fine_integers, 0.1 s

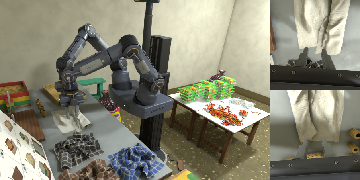R 526 -46 860, 0 0 -100, 100 -4 0, 34. L 559 137 860, 0 0 -100, -100 5 0, 34. Base. Camera 836 997 1390, -57 -72 -39, -80 59 7
52562,-4570,86033,22638,21730,-20,3404,55906,13734,86031,-21665,22717,15,3400,0,0,0

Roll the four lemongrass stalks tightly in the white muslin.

52045,-4288,86149,22664,21755,-55,3404,55547,13661,86248,-21689,22737,64,3400,6,-1,1
